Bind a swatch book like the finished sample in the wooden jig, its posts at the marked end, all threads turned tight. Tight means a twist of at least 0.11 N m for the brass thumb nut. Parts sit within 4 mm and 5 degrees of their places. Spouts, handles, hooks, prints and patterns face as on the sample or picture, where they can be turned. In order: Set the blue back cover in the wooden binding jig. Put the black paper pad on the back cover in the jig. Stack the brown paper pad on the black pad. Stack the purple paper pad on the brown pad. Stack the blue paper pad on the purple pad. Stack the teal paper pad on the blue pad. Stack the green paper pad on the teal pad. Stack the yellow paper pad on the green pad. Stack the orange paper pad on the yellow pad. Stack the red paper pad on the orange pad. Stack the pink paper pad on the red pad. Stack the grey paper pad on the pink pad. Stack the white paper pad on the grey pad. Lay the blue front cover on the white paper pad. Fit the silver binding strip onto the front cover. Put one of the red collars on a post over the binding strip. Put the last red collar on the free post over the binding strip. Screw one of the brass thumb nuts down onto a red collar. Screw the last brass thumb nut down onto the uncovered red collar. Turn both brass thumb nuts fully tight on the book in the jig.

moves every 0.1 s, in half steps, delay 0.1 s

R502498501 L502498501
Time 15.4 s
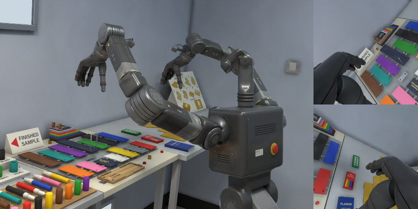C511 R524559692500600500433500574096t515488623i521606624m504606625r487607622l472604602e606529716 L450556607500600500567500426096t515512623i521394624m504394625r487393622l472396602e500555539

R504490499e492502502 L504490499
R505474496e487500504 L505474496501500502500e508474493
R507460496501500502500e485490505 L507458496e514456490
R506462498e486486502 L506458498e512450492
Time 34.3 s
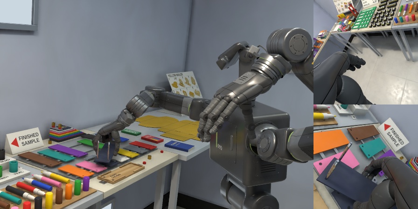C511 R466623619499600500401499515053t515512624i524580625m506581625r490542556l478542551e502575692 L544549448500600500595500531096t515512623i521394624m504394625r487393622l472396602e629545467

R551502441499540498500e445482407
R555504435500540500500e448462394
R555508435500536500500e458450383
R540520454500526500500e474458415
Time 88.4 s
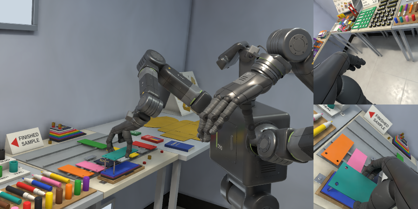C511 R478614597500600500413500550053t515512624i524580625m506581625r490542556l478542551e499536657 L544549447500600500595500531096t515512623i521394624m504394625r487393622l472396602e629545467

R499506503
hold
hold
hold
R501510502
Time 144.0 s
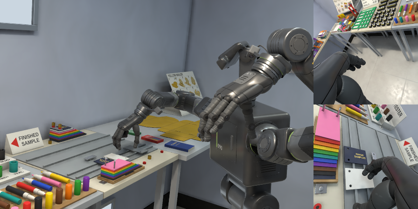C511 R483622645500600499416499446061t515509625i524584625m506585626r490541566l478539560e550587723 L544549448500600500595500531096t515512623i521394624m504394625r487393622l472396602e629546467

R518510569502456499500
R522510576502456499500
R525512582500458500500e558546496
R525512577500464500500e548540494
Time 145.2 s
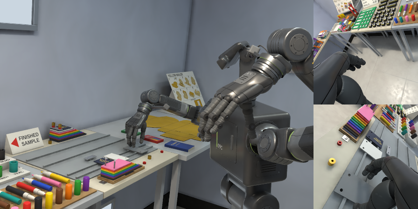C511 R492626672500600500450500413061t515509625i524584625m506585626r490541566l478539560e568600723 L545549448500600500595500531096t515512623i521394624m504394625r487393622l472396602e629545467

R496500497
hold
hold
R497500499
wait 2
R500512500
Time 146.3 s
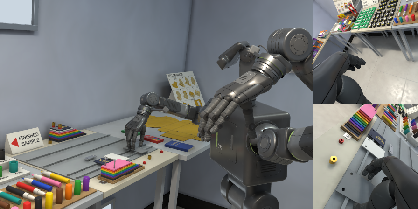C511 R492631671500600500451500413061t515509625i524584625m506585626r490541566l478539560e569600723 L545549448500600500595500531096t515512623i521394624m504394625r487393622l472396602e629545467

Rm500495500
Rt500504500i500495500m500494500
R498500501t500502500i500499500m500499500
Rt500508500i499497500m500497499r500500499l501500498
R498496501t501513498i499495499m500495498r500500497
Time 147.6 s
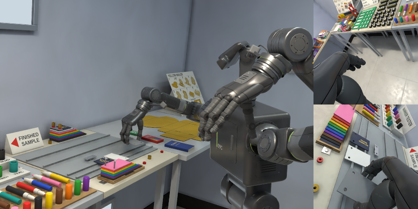C511 R485620659500600500426500433053t515511624i524580626m507580625r491541559l479540554e559593724 L545549448500600500595500531096t515512623i521394624m504394625r487393622l472396602e629546467

R476492443500540500500e444456499
R478492446500540500500r499501498l500501498e439454494
R480492445500540500500
R481490444498540501500
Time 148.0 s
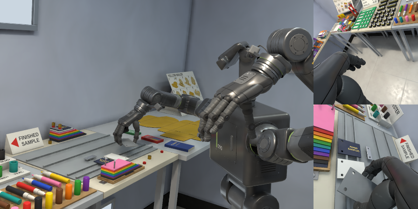C511 R481619648500600501410500456053t515511624i524580625m507580625r490542557l478541552e546584723 L544549448500600500595500531096t515512623i521394624m504394625r487393622l472396602e629545467

R484492445497540499500
R487490446500540500500
R488490444500540500500
R490492443500540500500
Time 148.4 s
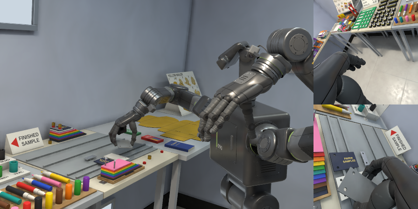C511 R478617637500600500402500482053t515511624i524580625m507580625r490542556l478541552e530571716 L544549448500600500595500531096t515512623i521394624m504394625r487393622l472396602e629546467

R490492440498542501500e412428430
R494492438498540501500e415430419
R495490436500540500500e418432407
R499490434500540500500e424440395
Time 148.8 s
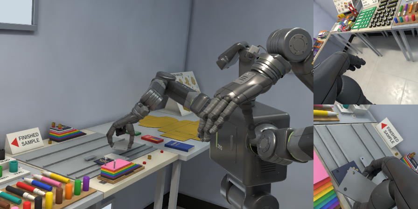C511 R477616624499600500400499510053t515511624i524580625m507580625r490542556l478541552e512557700 L544549448500600500595500531096t515512623i521394624m504394625r487393622l472396602e629545467

R500490428500540500500
R501488421500540500500
R502488414500538500500
R506488412500536500500e458466374
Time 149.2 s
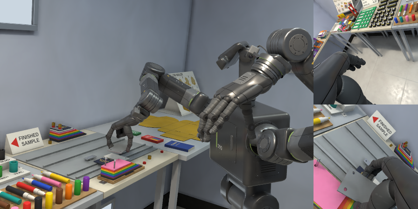C511 R477614608499600501407499537053t515511624i524580625m507580625r490542556l478541552e499548676 L544549447500600500595500531096t515512623i521394624m504394625r487393622l472396602e629546467

R508490425500528500500
R505492446498518501500
R503496474497508499500
hold
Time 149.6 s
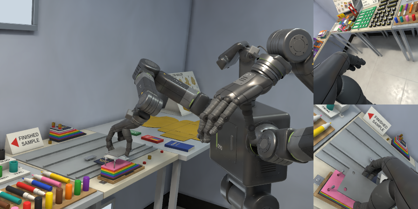C511 R478612596500600500413499550053t515511624i524580625m507580625r490542556l478541552e495545660 L544549447500600500595500531096t515512623i521394624m504394625r487393622l472396602e629545467

hold
hold
hold
hold
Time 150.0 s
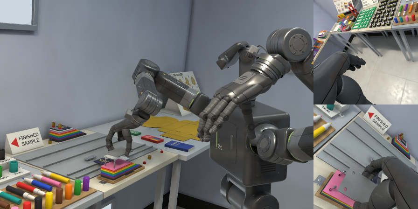C511 R478612596500600500413500550053t515511624i524580625m507580625r490542556l478541552e495545660 L544549448500600500595500531096t515512623i521394624m504394625r487393622l472396602e629545467

hold
R502498504
hold
hold
hold
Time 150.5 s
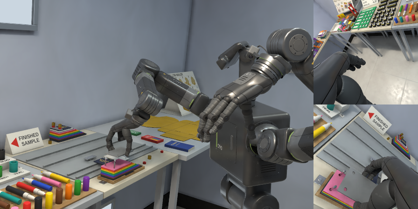C511 R478612596500600500413500550053t515511624i524580625m507580625r490542556l478541552e495545660 L544549447500600500595500531096t515512623i521394624m504394625r487393622l472396602e629545467

R497500495
R492502488
R489502483
R489502483
R495504489
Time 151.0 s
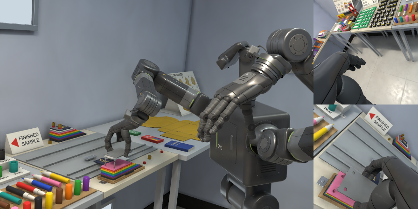C511 R476613594500600500413500550053t515511624i524580625m507580625r490542556l478541552e494546657 L544549447500600500595500531096t515512623i521394624m504394625r487393622l472396602e629545467

R499504498
R502504504
R500504504
R499506503
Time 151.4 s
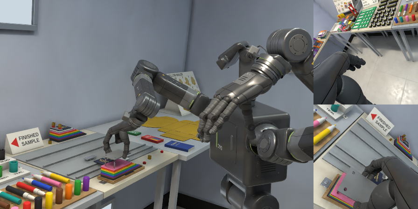C511 R476614593500600500413500550053t515511624i524580625m507580625r490542556l478541552e494546656 L544549447500600500595500531096t515512623i521394624m504394625r487393622l472396602e629545467

R501506502
R501504502
hold
hold
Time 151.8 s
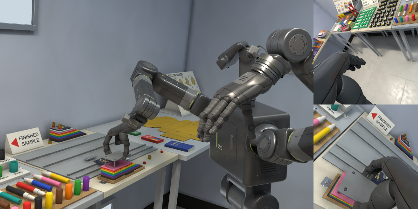C511 R476615593500600500413500550053t515511624i524580625m507580625r490542556l478541552e493547656 L544549447500600500595500531096t515512623i521394624m504394625r487393622l472396602e629545467

hold
R501506502
R501514502
R501522502
R501522502t500511499i500495500m499495499r500501500
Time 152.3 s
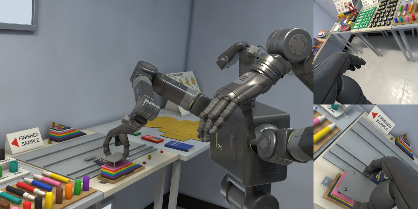C511 R476617593500600500413500550053t515511624i524580625m507580625r490542556l478541552e493548656 L544549447500600500595500531096t515512623i521394624m504394625r487393622l472396602e629545467

R501520502t500504500i500498500m500498500
R501514502t500499500i500501500m500501500r500499500
R501510502t500499500i500501500r500499500
R501506502t500498500i500502500m500502500
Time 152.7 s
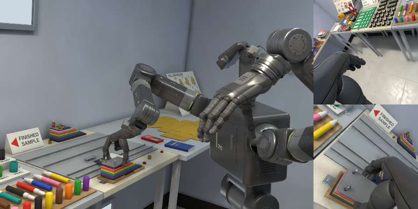C511 R476621592500600500413500550056t515510624i524581625m506581626r490542556l478541551e492550655 L544549447500600500595500531096t515512623i521394624m504394625r487393622l472396602e629545467

Rt500498500i500503500m500502500
Rt500497500m500503500
R502498504t500499500i500502500m500503500r500500502l500499501
Rl500499504
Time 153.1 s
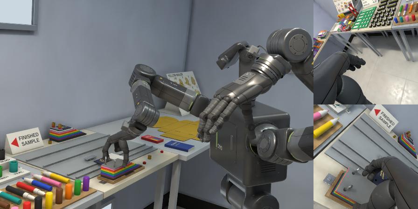C511 R476622592500600500413500550061t515508624i524584625m506583626r490541556l478541551e492551655 L544549447500600500595500531096t515512623i521394624m504394625r487393622l472396602e629545467

Rt500501500i500501500r500499506l500499503
R501486502500498500500r500499504l501498504
R501466502500494500500l501499505e511476504
R499454507500484500500r500500502
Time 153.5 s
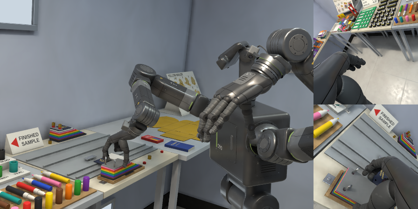C511 R476620592500600500413500549062t515508624i524585625m506585626r490540562l478539556e493549656 L544549447500600500595500531096t515512623i521394624m504394625r487393622l472396602e629545467

R499454516500472500500r500500502
R499466525500462500500r500500502
R498482532500458500500r500500502
R498496537500458500500r500500502
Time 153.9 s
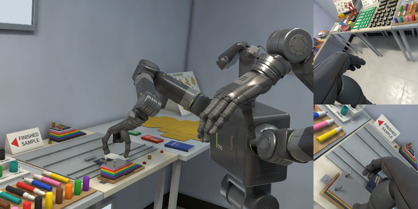C511 R476613596500600500405500530062t515508624i524585625m506585626r490540564l479539559e496547667 L544549447500600500595500531096t515512623i521394624m504394625r487393622l472396602e629545467

R498506541500458500500r500500502
R499510543498458501500
R497512544498460501500e534526582
R497512544500460500500
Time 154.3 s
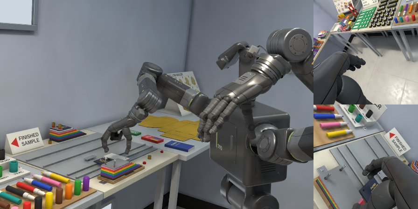C511 R475614603499600500400499501062t515508624i524585625m506585626r490540566l479539559e502552684 L544549447500600500595500531096t515512623i521394624m504394625r487393622l472396602e629546467

R496512542500458500500
R496514542500458500500
R496514542500460500500
R498512541500460500500
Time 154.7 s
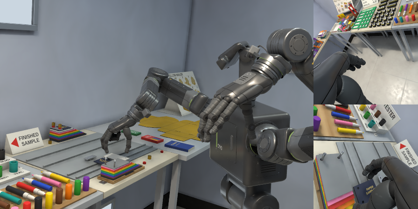C511 R474617612499600500404499473062t515508624i524585625m506585626r490540566l479539559e510559699 L544549447500600500595500531096t515512623i521394624m504394625r487393622l472396602e629546467

R498512541500458500500
R496514542500458500500
R496514542499458498500
R495514545500458500500
